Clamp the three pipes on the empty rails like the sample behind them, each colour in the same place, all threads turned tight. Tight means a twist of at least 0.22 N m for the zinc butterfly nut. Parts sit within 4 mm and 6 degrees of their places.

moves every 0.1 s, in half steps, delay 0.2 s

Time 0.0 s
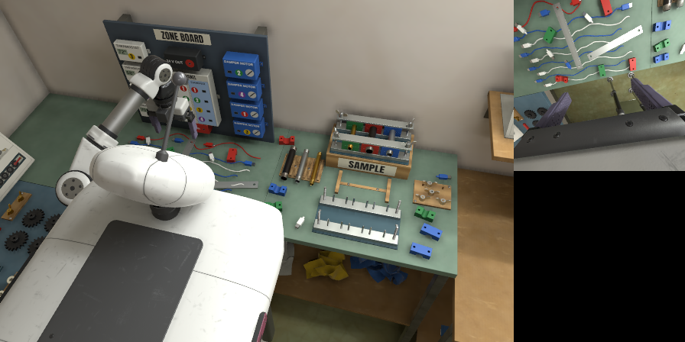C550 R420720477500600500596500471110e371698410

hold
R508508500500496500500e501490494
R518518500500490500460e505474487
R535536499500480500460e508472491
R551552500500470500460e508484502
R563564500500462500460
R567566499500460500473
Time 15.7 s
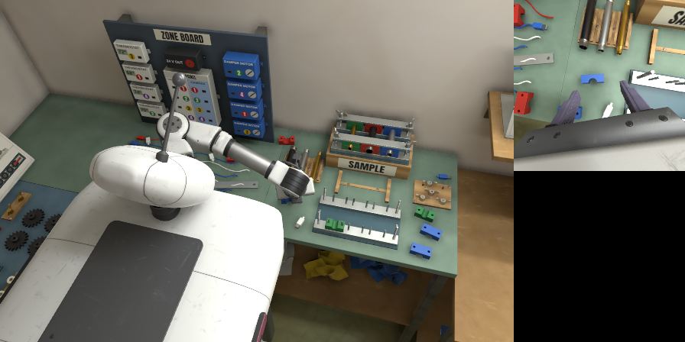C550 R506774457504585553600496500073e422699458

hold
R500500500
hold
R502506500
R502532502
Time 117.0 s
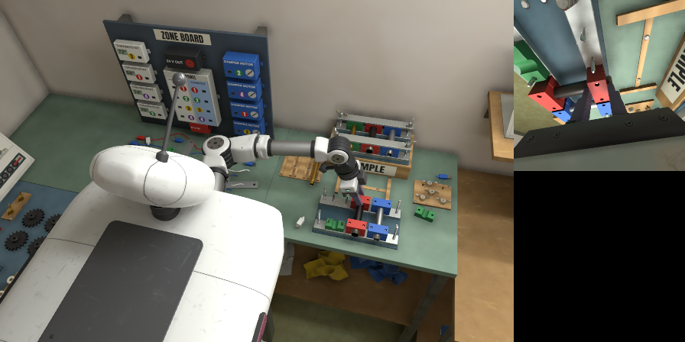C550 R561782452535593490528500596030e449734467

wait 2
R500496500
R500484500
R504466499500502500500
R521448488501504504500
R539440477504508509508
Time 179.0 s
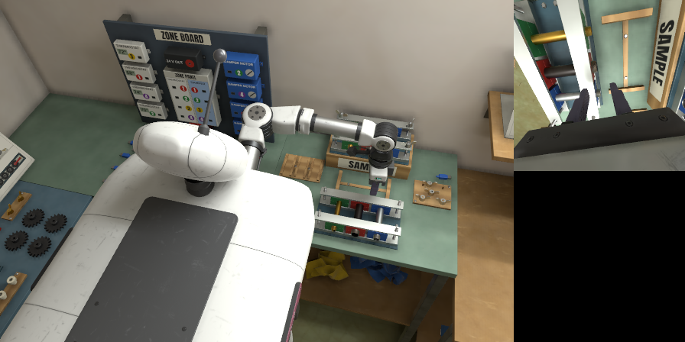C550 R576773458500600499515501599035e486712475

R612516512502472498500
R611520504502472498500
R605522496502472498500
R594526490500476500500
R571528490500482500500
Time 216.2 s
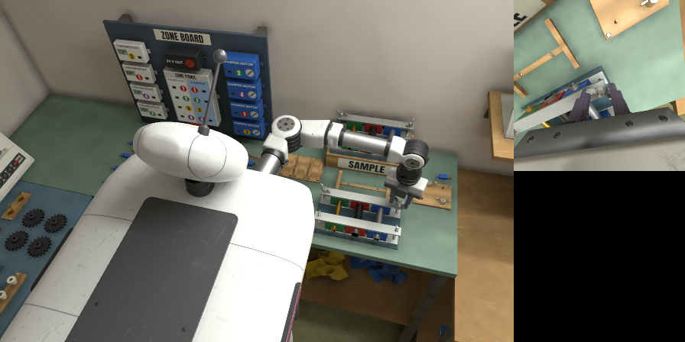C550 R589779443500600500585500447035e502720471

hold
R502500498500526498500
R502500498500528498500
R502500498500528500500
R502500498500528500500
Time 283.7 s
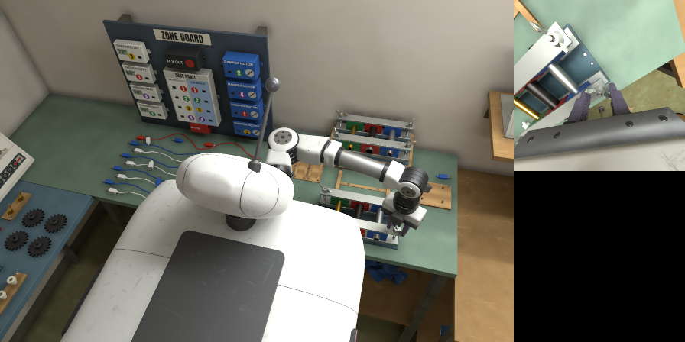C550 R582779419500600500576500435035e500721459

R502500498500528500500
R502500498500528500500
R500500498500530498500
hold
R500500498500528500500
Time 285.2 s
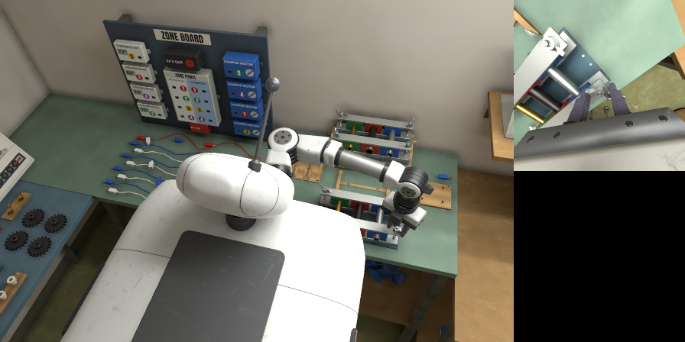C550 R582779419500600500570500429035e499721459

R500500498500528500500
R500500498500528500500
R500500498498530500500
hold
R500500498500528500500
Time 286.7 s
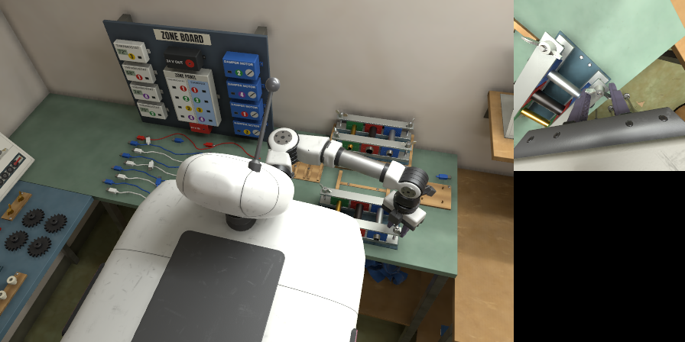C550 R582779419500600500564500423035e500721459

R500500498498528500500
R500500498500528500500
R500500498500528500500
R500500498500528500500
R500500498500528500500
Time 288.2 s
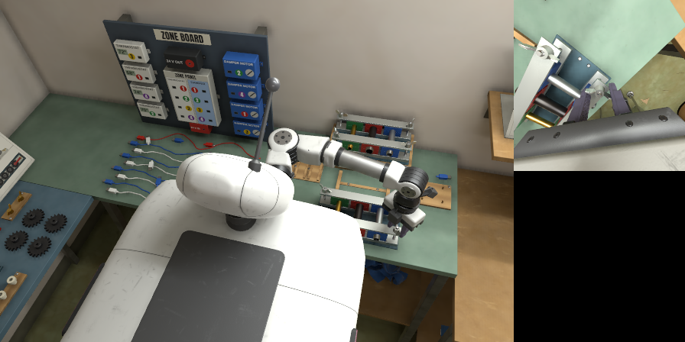C550 R582779419500600500558500418035e500721459

R500500498500528500500
R500500498500528500500
R500500498500530500500
hold
hold
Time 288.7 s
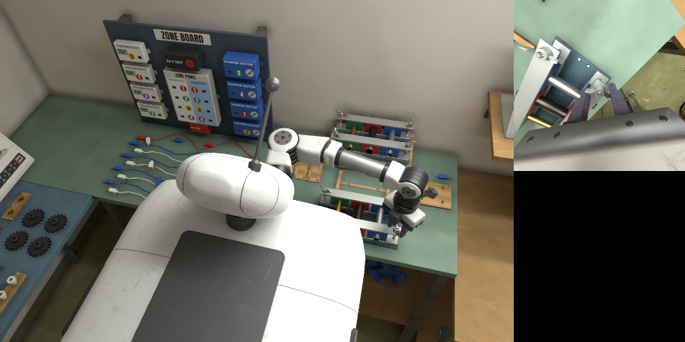C550 R582779419500600500556500417035e500721459

R500500498498528500500
hold
hold
hold
R500500498498526500500
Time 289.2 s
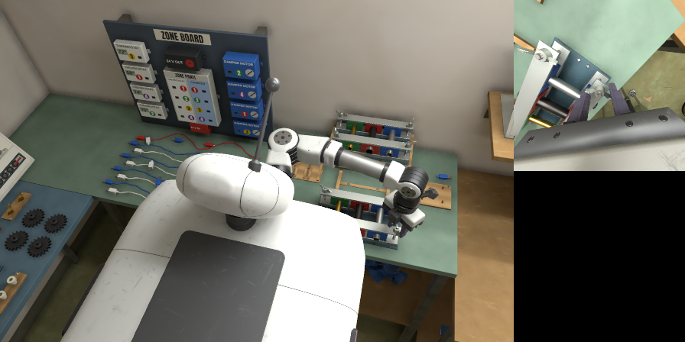C550 R582779419500600500554500416035e500722459

R500500498500528500500
R500500498500530500500
hold
R500500498500528500500
R500500498500528500500
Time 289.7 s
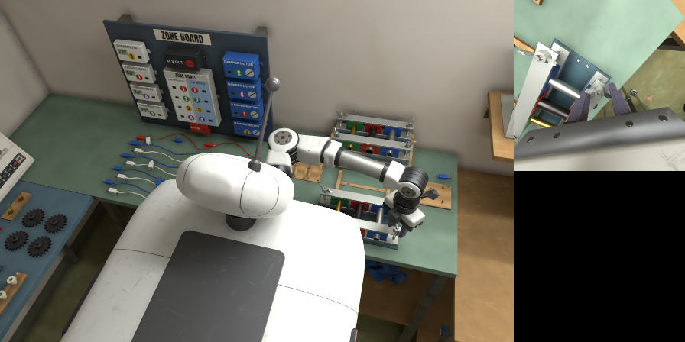C550 R582779419500600500552500414035e500722459

R500500498500528500500
R500500498498528500500
R500500498498528500500
R500500498500528500500
R500500498500528500500
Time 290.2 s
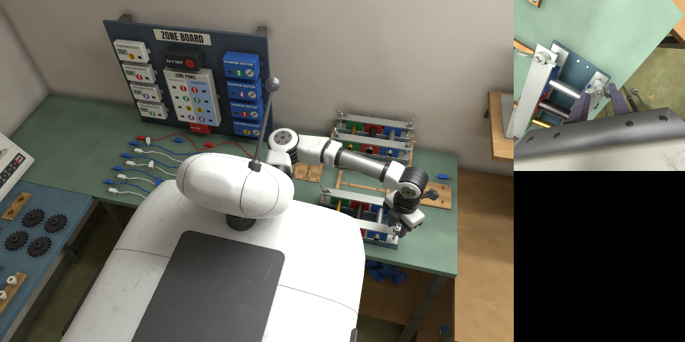C550 R582779419500600500550500413035e500722459

R500500498500528500500
R500500498500528500500
R500500498500528500500
R500500498498528500500
R500500498498528500500
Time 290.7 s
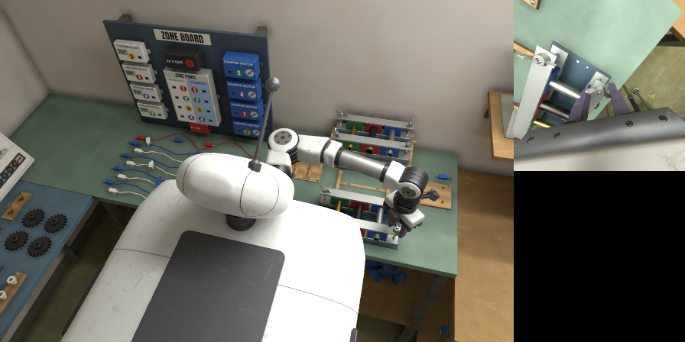C550 R582779419500600500547500412035e500722459

R500500498500528500500
R500500498500528500500
R500500498500528500500
R500500498500528500500
R500500498500528500500
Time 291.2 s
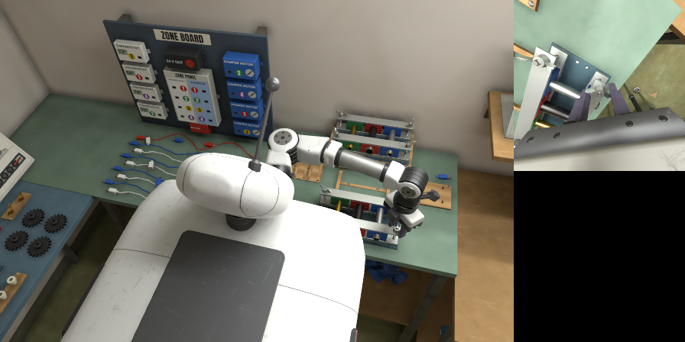C550 R582779419500600500545500411035e500722459

R500500498498528500500
R500500498498530500500
hold
hold
R500500498500528500500
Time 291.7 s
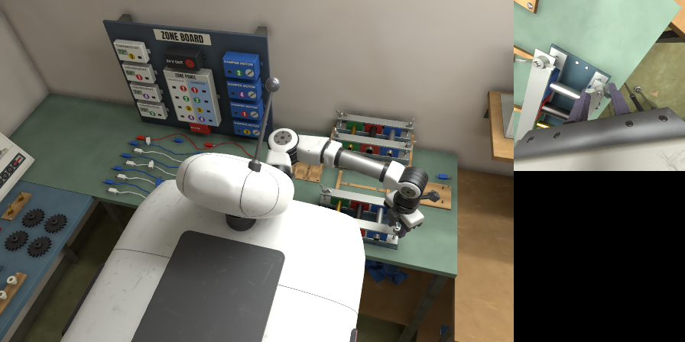C550 R582779419500600500543500410035e500722459

hold
hold
hold
hold
hold
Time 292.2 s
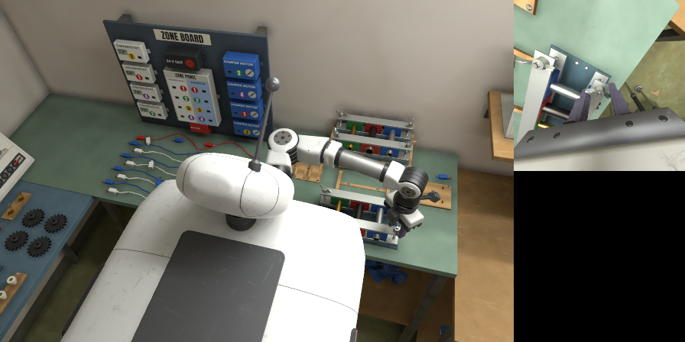C550 R582779419500600500542500409035e500722459

hold
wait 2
R500500498498526500500
R500500498498530500500
hold
R500500498500528500500
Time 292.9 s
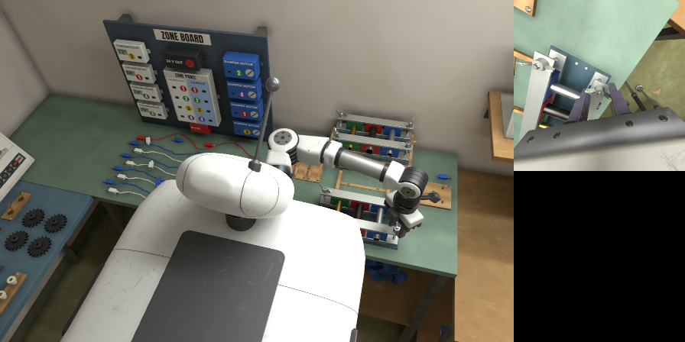C550 R582779419500600500540500408035e499722459

R501500496500528500500
hold
R500500498498528500500
hold
R500500498500528500500
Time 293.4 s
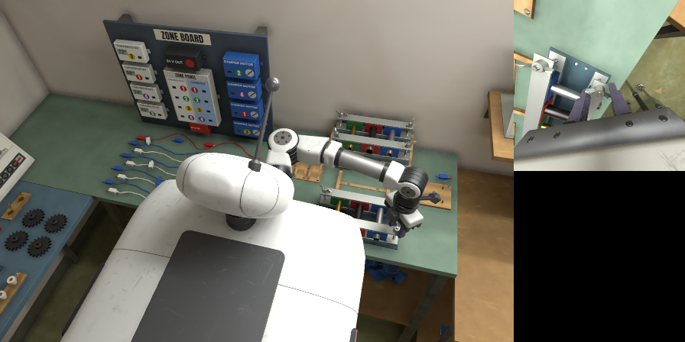C550 R582779419500600500537500407035e499722459

hold
R501500496500528500500
hold
hold
hold
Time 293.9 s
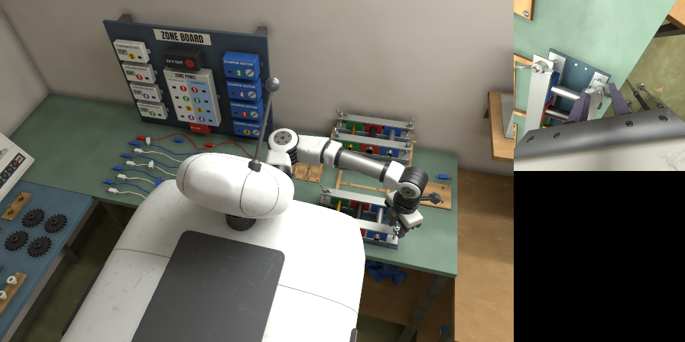C550 R582779419500600500536500407035e500722459

R500500498498526500500
hold
hold
R501500496500526500500
hold
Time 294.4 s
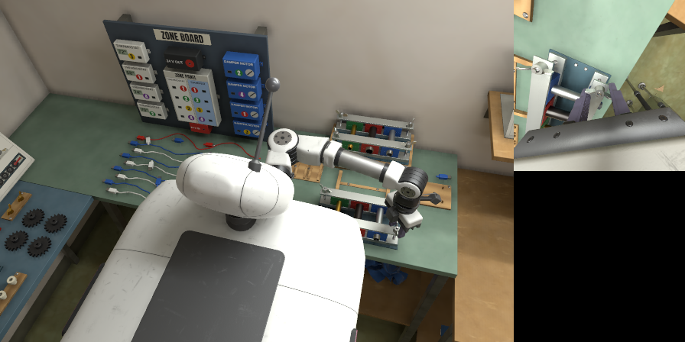C550 R582779419501600500534500406035e499722459

R501500496500526500500
hold
hold
hold
hold
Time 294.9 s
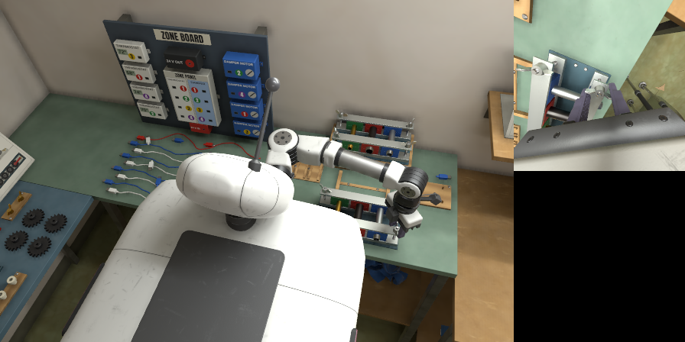C550 R582779419500600500533500405035e500722459

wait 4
R500500498498524500500
R500500498498526500500
R500500498498528500500
hold
hold
R500500498500528500500
hold
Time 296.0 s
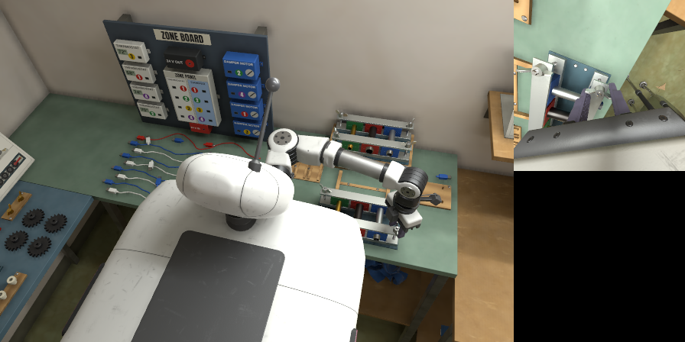C550 R582779419501600500531500405035e499722459

hold
R500500498500528500500
hold
hold
hold
hold
hold
hold
R500500498500528500521
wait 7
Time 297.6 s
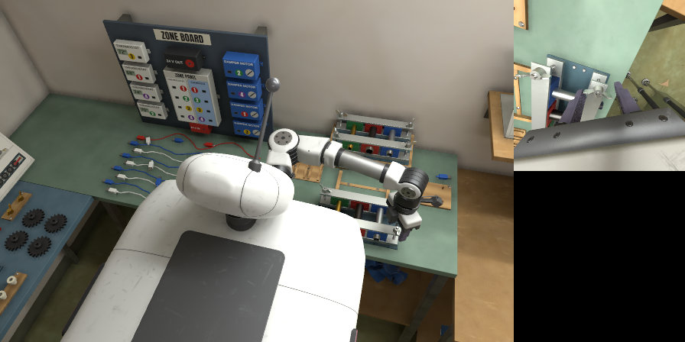C550 R582779419501600500523500403056e500722459

R500494500
R500476500
R493458503500490500500
R480450506500462500500
R466458510500436500488
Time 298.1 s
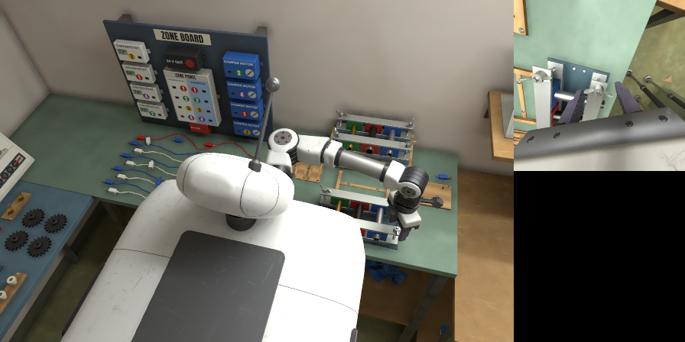C550 R582776419501600500520500402056e499720459

R457474512500418500500
R454488515498410500500
R454496515498408500500e451490501
R455498513500408502500e451488501
R453500513500410502500e447484498
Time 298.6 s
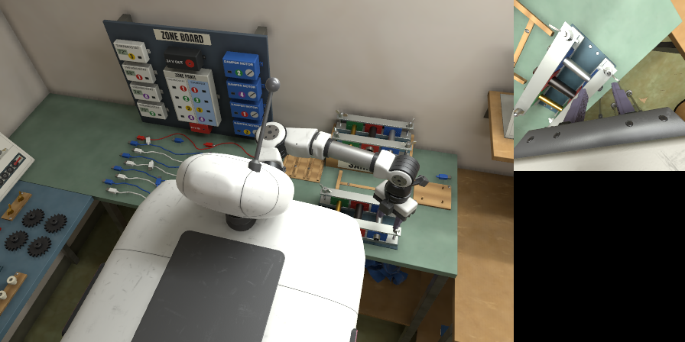C550 R573768422501600500574499432044e487714459

R453500513500410500500e446484495
R452500515500408500500
R453500513500408500500
R453500513500408500500
R453500513500408500500
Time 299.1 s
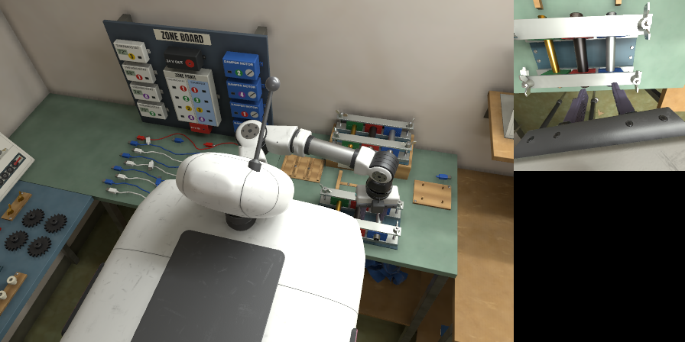C550 R561768426501600500600499507044e474710458

R455500513500408500500
R454500515498408502500
R455498513498408500500
R453498513500408500500
R453500513500410500500
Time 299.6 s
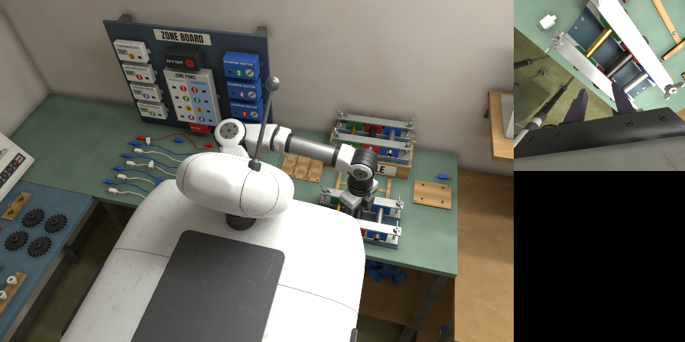C550 R549768430501600500564500577044e459704454

R452500515500410502500
R453500513500408502500
R453500513500408502500e449480470
R455502513500408500500e447512477
R457504514500412500500e449516478
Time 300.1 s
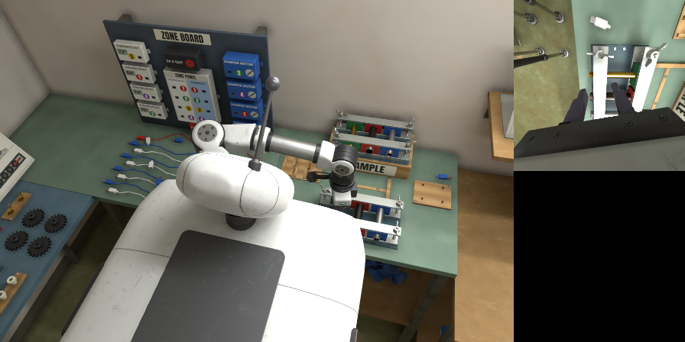C550 R537768433500600500488500599044e446698446

R459510512500420500500e458502475
R466516510500432500500e468492475
R476522506500454500500
R487528504500474500500
R496534501
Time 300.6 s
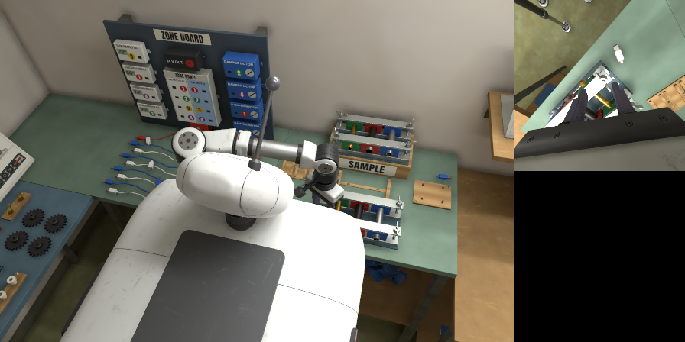C550 R527770436501600500427501569044e436699441

R500534500
R500528500
R500520500500500500460
R500510500500500500460
R500502500500500500460
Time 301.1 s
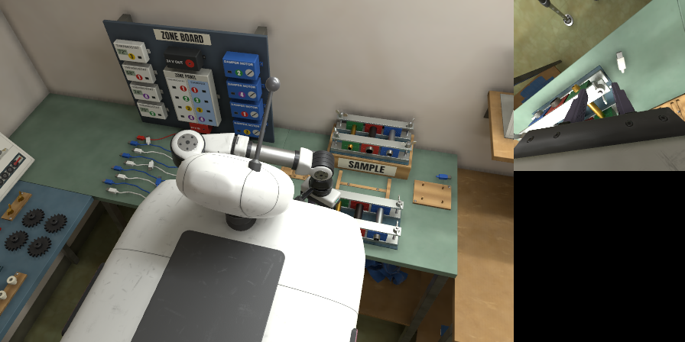C550 R526778436501600500423501563044e436702442

hold
R500500500500500500469
hold
hold
hold
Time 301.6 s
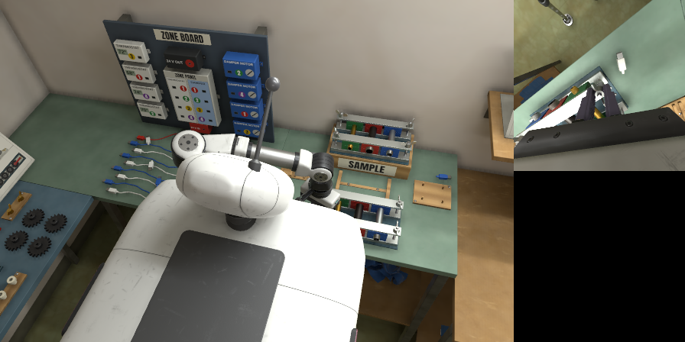C550 R525779437501600500423500563017e436702442

hold
R502500498500500500500
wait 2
R502500500500516500500
R502500500500532500500
R502500500500550500500
R502500498500564500500
R500500498500586500500
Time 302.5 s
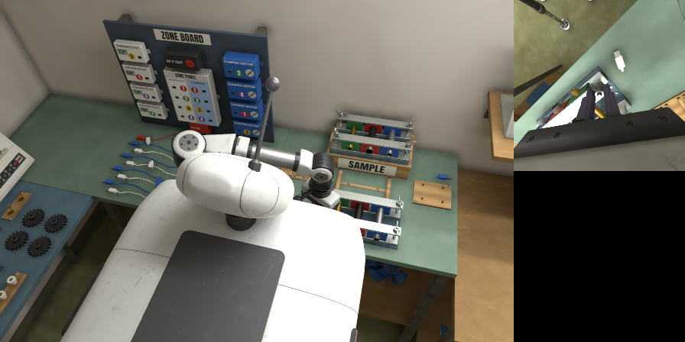C550 R525779437500600500436500577017e436703442

R500500498498602500500
R500500498498610500500
R500500498498610500500
R500500498498610500500
R500500498498612500500
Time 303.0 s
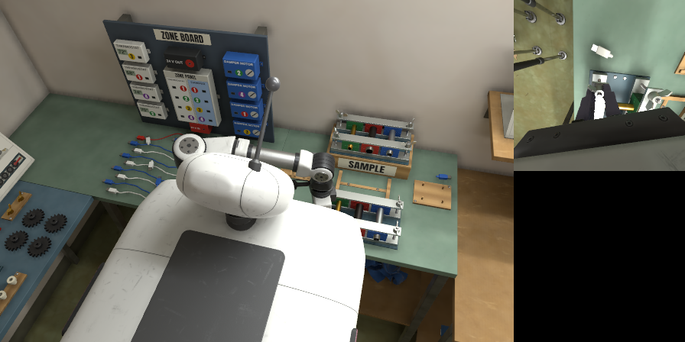C550 R526779437500600500513500599017e435708443

R501498496498612500500
R501498496498612500500
R501498496498612500500
R501498496498612500500
R501498496498610500500
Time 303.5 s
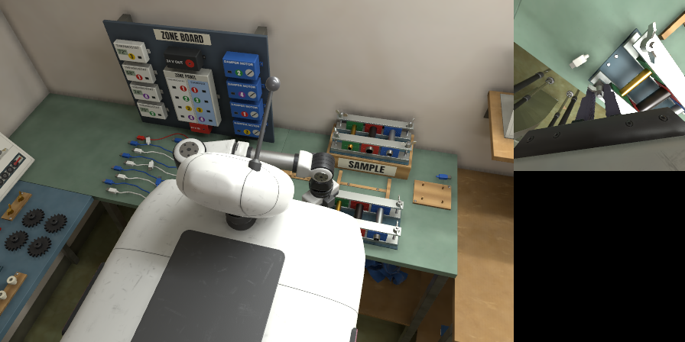C550 R526779437500600500588500547017e435713444

R501498496500610500500
R501498496500612500500
R501498496498610500500
R501498496498596500500
R499498496500580500500
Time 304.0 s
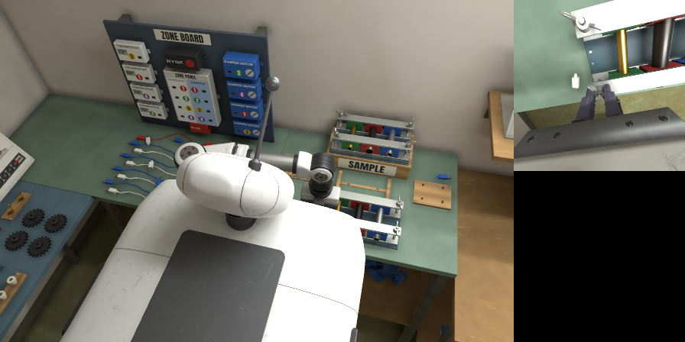C550 R526779437500600500590500457017e435718445

R498498498500564500500
R500498498500552500500
R500498498500540500500e502514502
R501498496500532500500
R500498498500528500500
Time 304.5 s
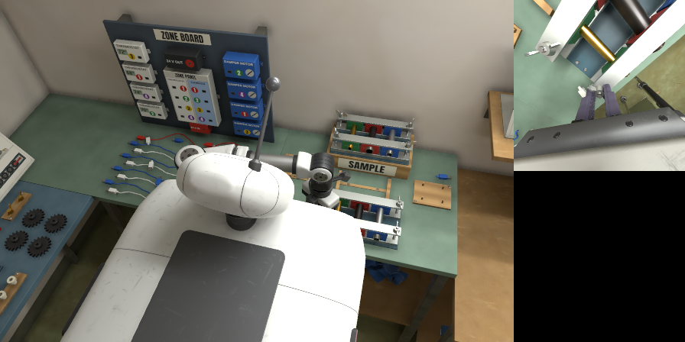C550 R526779437501600500560500420018e434721445

R500498498500526500500
R500498498500522500500
hold
hold
hold
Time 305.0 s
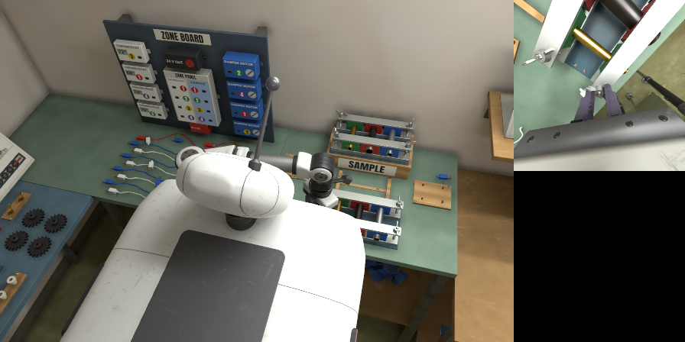C550 R526779437500600500553500415020e435721445

hold
hold
R500496498
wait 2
R500496500500518500500
R502496500500522500500
R502496500500522500500
R502496498500522500500
hold
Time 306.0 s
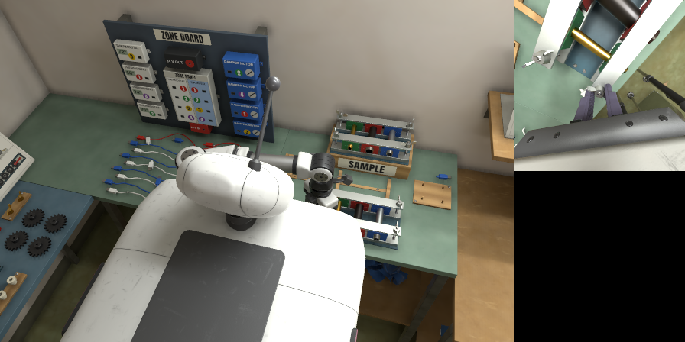C550 R526779437500600500550500413021e435721445

hold
R502496498500518500500
hold
R502496498500518498500
hold
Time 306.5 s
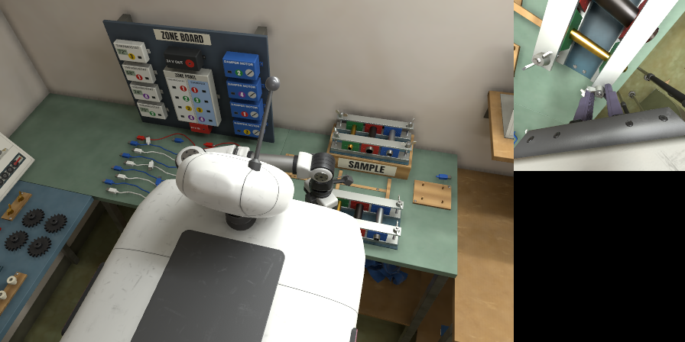C550 R526779437500600500548500412022e435721446

R502496498500518500500
hold
hold
R502496498500520498505
R502496500500524498500
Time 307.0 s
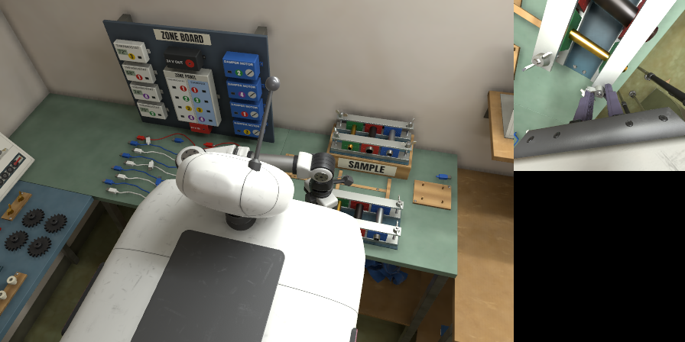C550 R526779437500600500547500412022e435721446

R502496500500526500500
R502496498500524500505
R500496498500520500505
hold
R500498498500516500505
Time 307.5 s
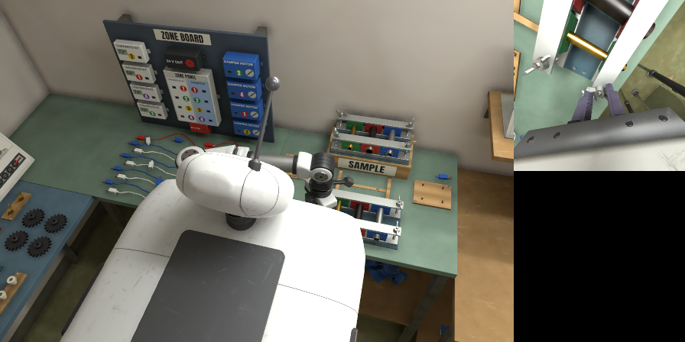C550 R526779437500600500541500409026e435722445

hold
R502498498500516500500
hold
hold
R502498500500516500490
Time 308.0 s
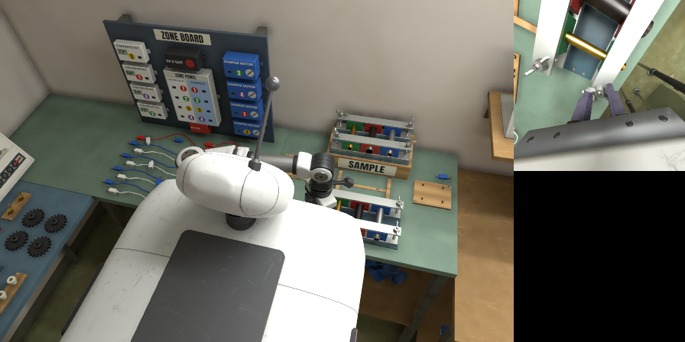C550 R526779437500600500539500408027e435722445

hold
R502498500500516500500
R502498500500518500500
hold
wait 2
R502498500500518498500
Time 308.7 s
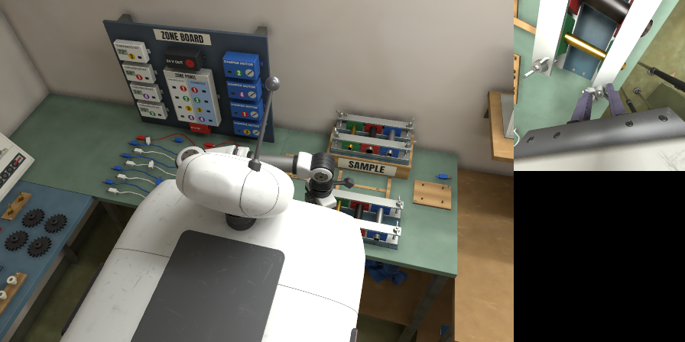C550 R526779437500600500538500407027e435722446

hold
R502498500500518500500
hold
hold
R502498500500518500529
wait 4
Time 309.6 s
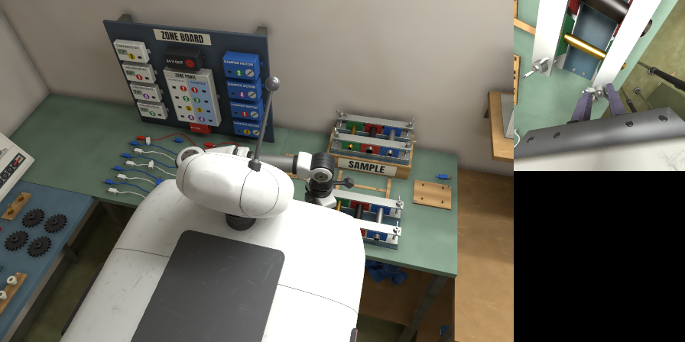C550 R526779437500600500537500407027e435722445

hold
hold
hold
R498490500
R498476500
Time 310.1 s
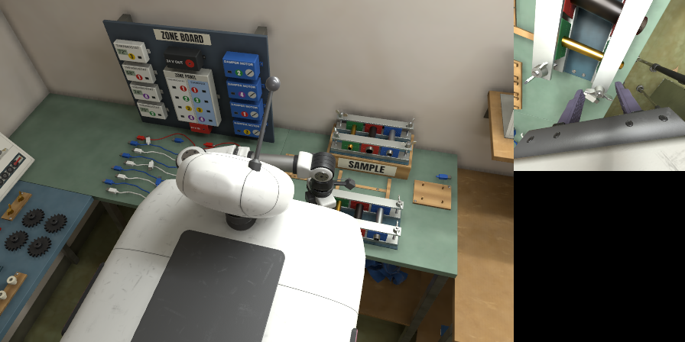C550 R526778437500600500531500405056e435722446

R498454498
R500430498
R498412498
R496404497
R497408495
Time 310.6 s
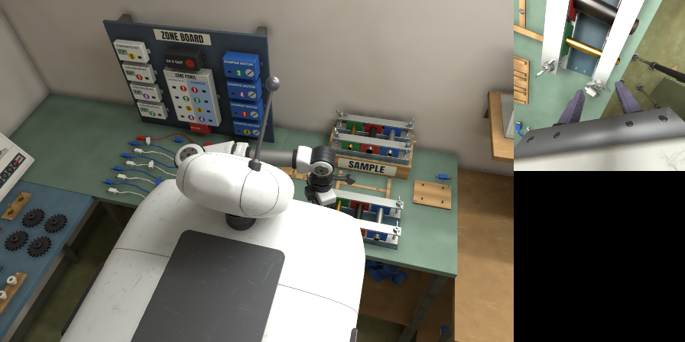C550 R526767436500600500530500405056e435715445

R496418491
R496436491
R495456493
R497474495
hold
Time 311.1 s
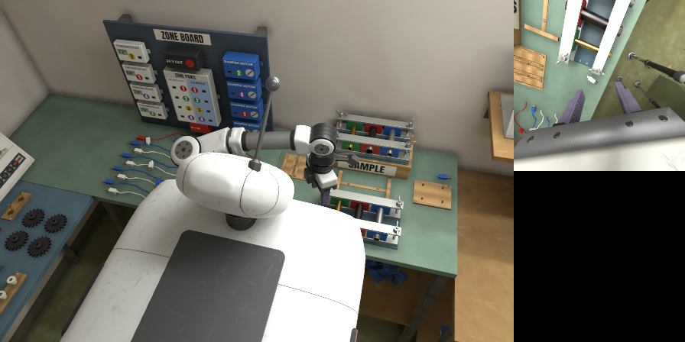C550 R525747435500600500530500405056e436707443

hold
hold
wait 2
R500502502
hold
hold
